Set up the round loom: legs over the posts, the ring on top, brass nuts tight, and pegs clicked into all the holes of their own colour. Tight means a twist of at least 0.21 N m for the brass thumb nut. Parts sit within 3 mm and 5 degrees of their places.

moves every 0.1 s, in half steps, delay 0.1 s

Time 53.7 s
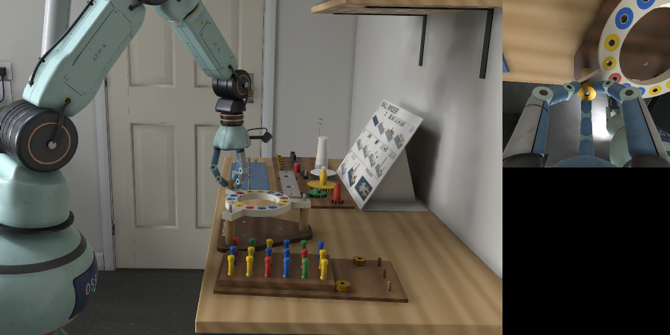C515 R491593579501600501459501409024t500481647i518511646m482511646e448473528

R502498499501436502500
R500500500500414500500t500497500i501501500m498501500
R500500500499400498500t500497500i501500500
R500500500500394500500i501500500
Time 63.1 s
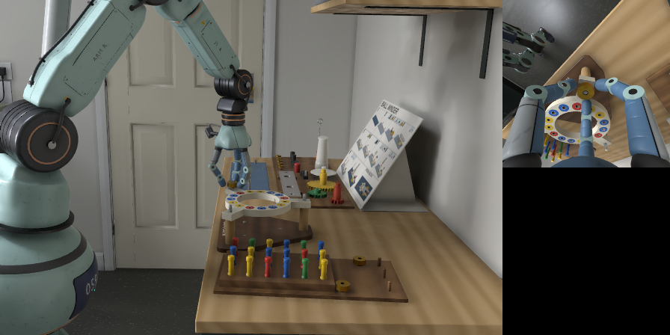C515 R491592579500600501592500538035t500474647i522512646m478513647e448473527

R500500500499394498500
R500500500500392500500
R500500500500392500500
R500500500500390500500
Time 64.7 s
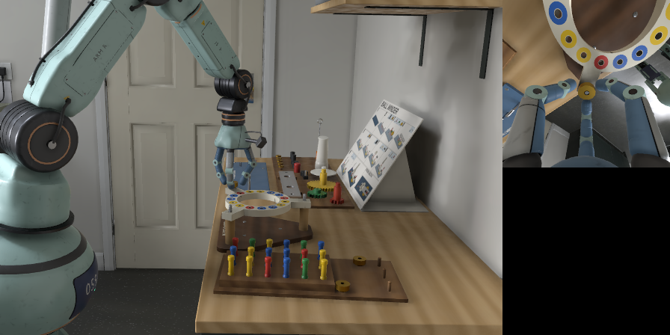C515 R491592579500600500411500454035t500474647i522512646m478513647e448474528

hold
R500500500502498499500
hold
hold
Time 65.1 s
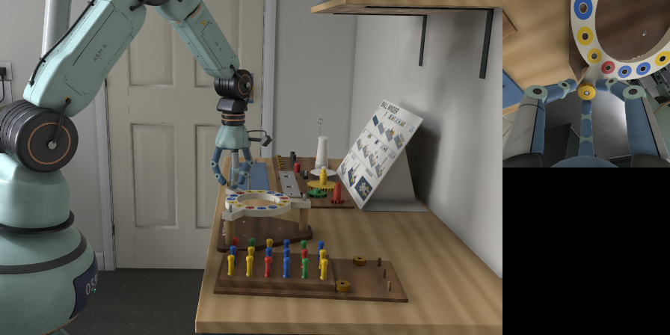C515 R491593579500600501422501438035t500474647i522512646m478513647e448473528

R500502500t500506500i496498501m505497500
R500504500
R500504500t500506500i496498500m505497500
Rt500506500i494497500m505497500
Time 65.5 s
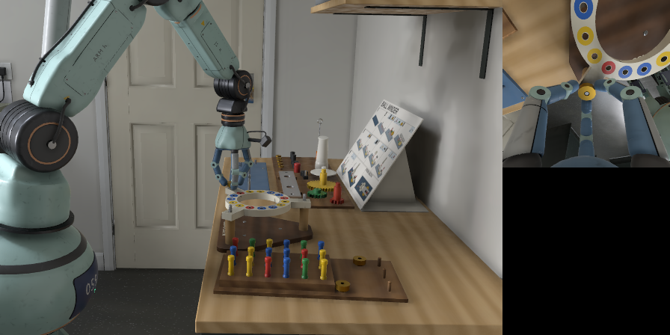C515 R491593579500600501422501438027t500479647i519511647m482511647e448474528

Rt500506500m502498500
R500500500500506500500t500502499i498499499m502498499
R500500500498532501500t500506496i492495495m508495495
R500502500498562501500t500511494i486492492m515491492
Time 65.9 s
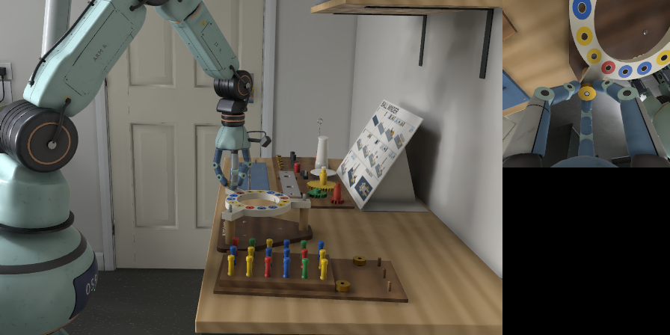C515 R491593579500600501419501442024t500481648i518510648m483510647e448474528

R500500500500586500500t500510495i487493493m512492493
R499498498500600500500m511493494
R499500498500606500500t500511496i486493493m512493494
R500500500500608500500t500512495i485492492m514492493
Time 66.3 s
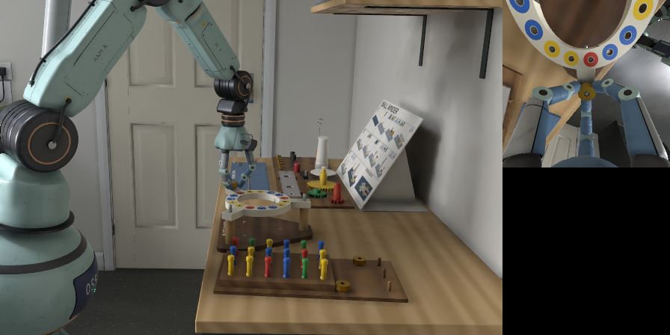C515 R491593579500600500400500505022t500481646i517509646m484509646e448474528

R500498500500608500500t500513494i483492491m516491492
R500498500501608502500
R498498501501608502500
R498498501500608500500
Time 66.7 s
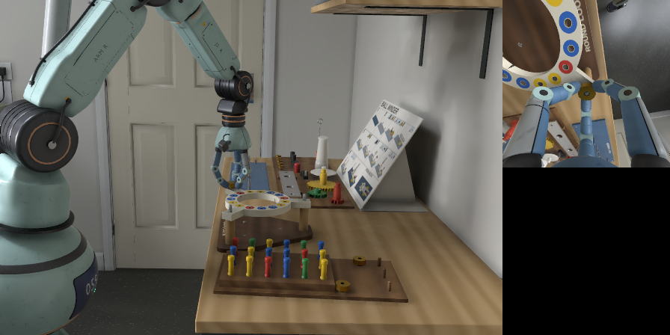C515 R491593578500600501435499576021t500482647i517509646m484509646e448474528

R498498501500608500500
R498498501500608500500
R498498501500606500500
R499498503500608500500
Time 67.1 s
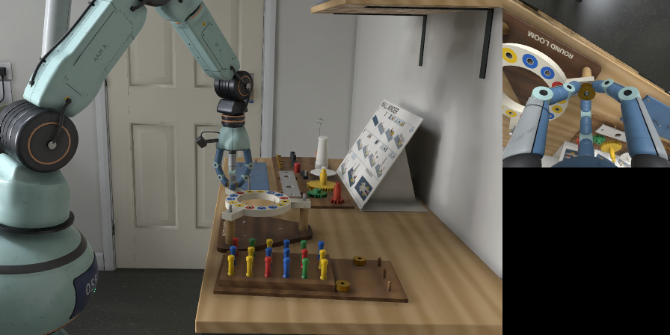C515 R491593578500600500511500599021t500482647i517509646m484508646e448474528

R499498503501608502500
R499498503501606502500i484491491m516493491
R499498503500606500500
R499498503500608500500
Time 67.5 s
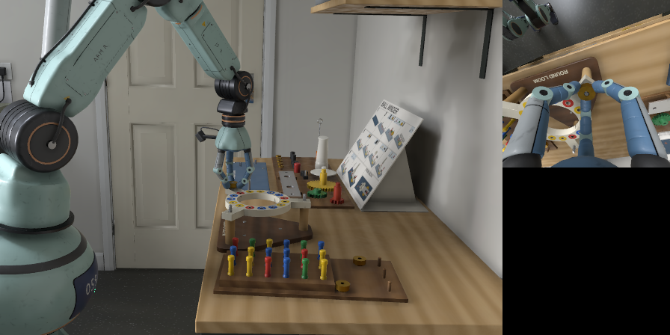C515 R491593578499600500580500560021t500482647i517509646m484508646e448474528

R501498502502608499500
R501498502502610499500
R502498503500608500500
R502498503500608500500
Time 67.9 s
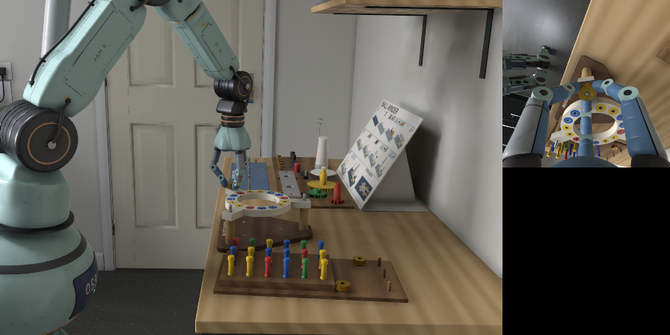C515 R491593578500600501598500482021t500482647i517509646m484509646e448474528

R501498502500608500500
R501498502502608499500
R503498501502608499500
R503498501500608500500
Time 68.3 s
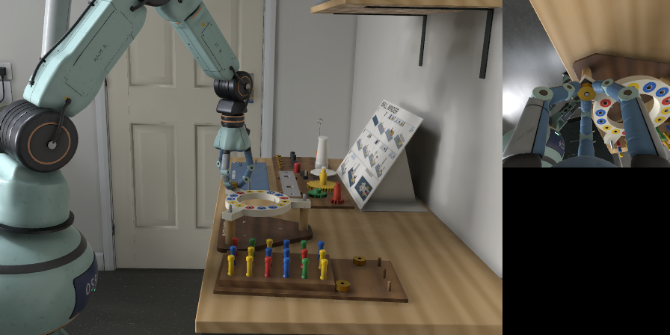C515 R491593578500600501555501417021t500482646i517509646m484509646e448474528

R503498501500608500500
R503498501500606500500
R503498501500596500500
R502498499500578500500
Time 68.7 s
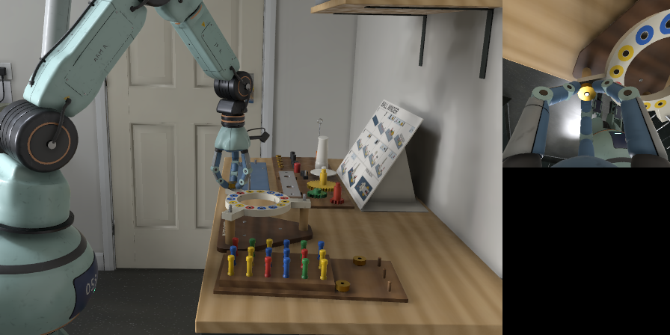C515 R491593579500600501478501402021t500482646i517509646m484509646e448474528

R502496499500544500500
hold
hold
Rt500510496i487493494m513494494
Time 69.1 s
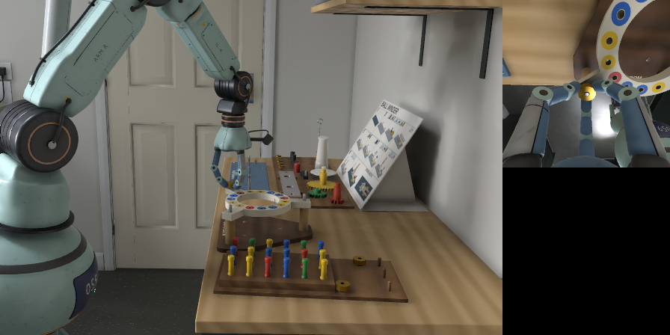C515 R491593579500600501452501412021t500482646i517509646m484509646e448474528

R502496499500494500500t500503498i496498498m504498498
R502496499500468500500t500499500i501501500m499501500
R502496499499438498500t500497500i503501500m497502500
R500496500499412498500t500495500i505502500m497503500
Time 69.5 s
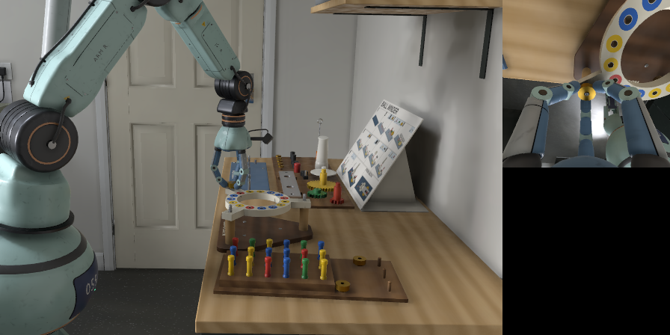C515 R491593579500600501467501406024t500481647i517510647m482509647e448474528

R500498500500398500500t500494500i506503500m497504499
R500500500500392500500i503502500
R500502500500392500500m498501500
R500502500500392500500
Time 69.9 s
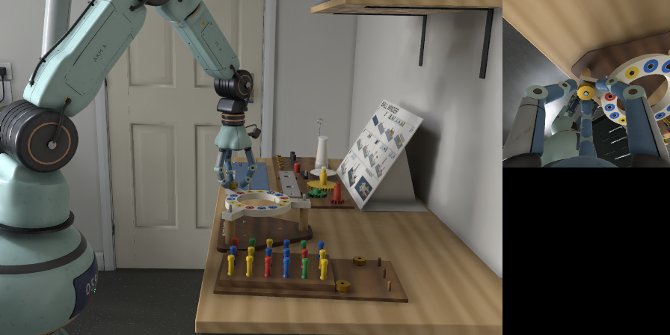C515 R491593579500600500542500409035t500475647i523513647m479513646e448474528

R500500500500394500500
R500500500500392500500
R500500500500394500500
R500500500500394500500
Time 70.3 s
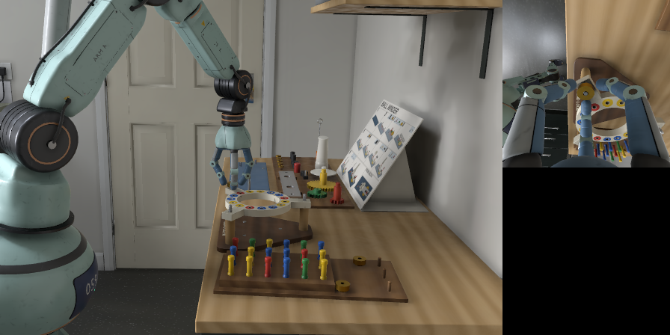C515 R491593579500600501595500468036t500474647i522513647m478513647e448474528

R500500500500392500500
R500500500500392500500
R500500500500392500500
R500500500500392500500
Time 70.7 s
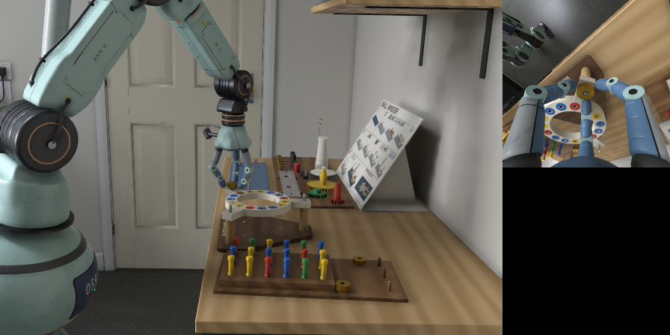C515 R491593579500600501588500547036t500474647i522513647m478513647e448474528

R500500500500394500500
R500500500499392498500
R500500500499392498500
R500500500500394500500
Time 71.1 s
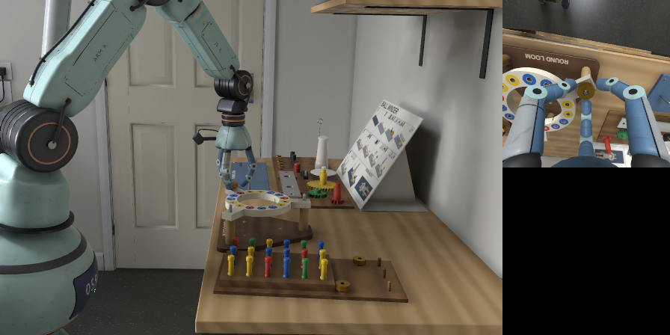C515 R491593579500600501525499597036t500474647i522513647m478513647e448474528

R500500500500394500500
R500500500500392500500
R500500500500392500500
R500500500500392500500
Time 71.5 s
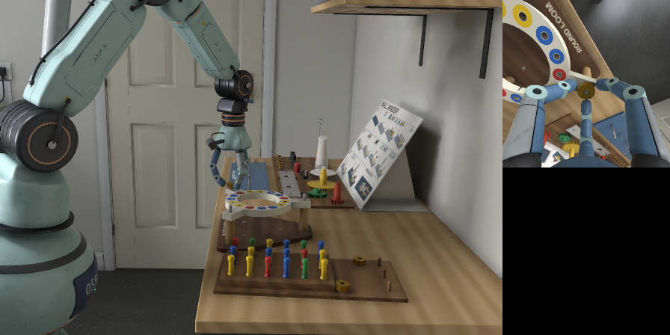C515 R491593579500600501447499585036t500474647i522513647m478513647e448474528

R500500500499394498500
R500500500499394498500
R500500500500392500500
R500500500500392500500
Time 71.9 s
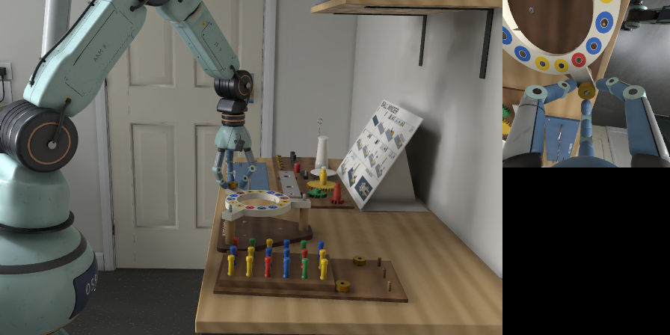C515 R491593579500600500402500520036t500474647i522513647m478513647e448474528

R500500500500394500500
R500500500500406500500
R500500500500424500500
R500500500502454499500
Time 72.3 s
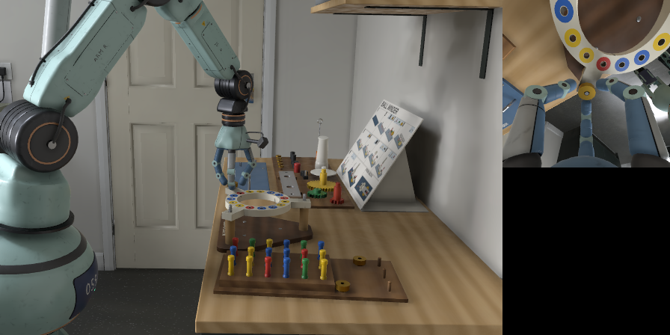C515 R491593579500600500414500449036t500474647i522513647m478513647e448474528

hold
R499500498500498500500
R500500500
Rt500505500i495498500m504497500
R500502500
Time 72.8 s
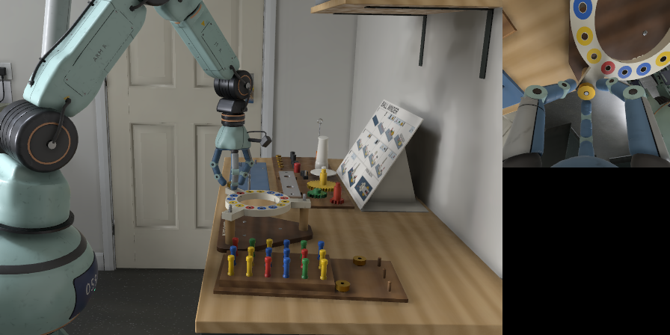C515 R491593578500600501422501438036t500474647i522513647m478513647e448474528

R500504500t500505500i495497500m505497500
Rt500505500i495497500m505498500
R500500500t500505500i499499500m505498500
Rt500505500m500500499
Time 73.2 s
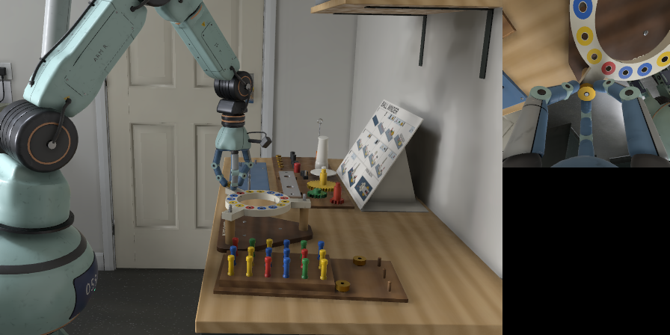C515 R491593578500600501422500438025t500480647i518511647m482510647e448474528

R500500500500506500500t500503498i494497497m505497497
R500502500500532500500t500507496i488493494m511493494
R500500500500562500500t500512494i482489491m517490491
R500500500500586500500t500513494i482490491m517489491
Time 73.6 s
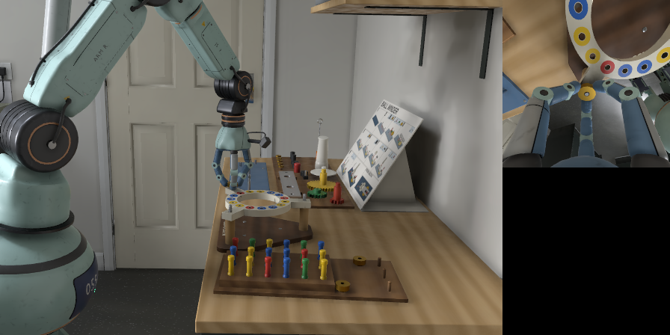C515 R491593579500600501416500446023t500482647i517510647m483510646e448474528

R500500500500600500500
R500498500500606500500
R500498500501608502500
R500500500501608502500
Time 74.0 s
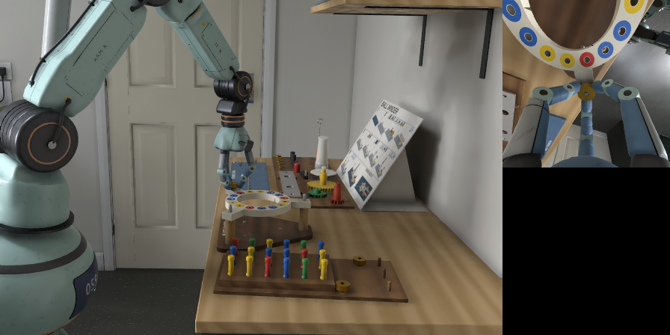C515 R491593578500600500401500515021t500482646i517509647m484510646e448474528

R500500500500608500500
R500498500500608500500
R500498500500606500500
R500498500500608500500
